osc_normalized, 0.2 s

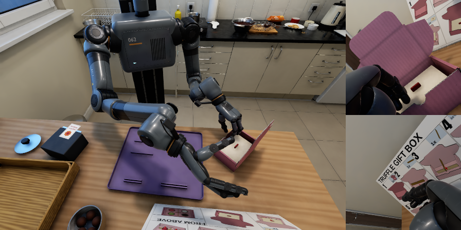R 755 103 1117, 19 98 3, 88 -15 -45, 96, tips 17 -13 122, 29 106 123, 6 107 125, -18 107 121. L 540 269 920, 32 14 -94, -86 -38 -34, 22, tips 17 -28 124, 25 -67 124, 6 -66 125, -13 -40 66. Camera 884 -88 1481, -66 18 -73, 27 96 -1

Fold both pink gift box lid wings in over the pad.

[0.000, 0.000, 0.000, 0.000, 0.000, 0.000, -1.00, 0.000, 0.000, 0.000, 0.000, 0.000, 0.000, 0.000, 0.000, 0.000, 0.000, 0.000, 0.000, 0.001, 0.000, 0.105, 0.000, 0.000, 0.000, 0.53, 0.000, 0.000, 0.000, 0.000, 0.000, 0.000, 0.000, 0.000, 0.000, 0.000, 0.000, 0.000]
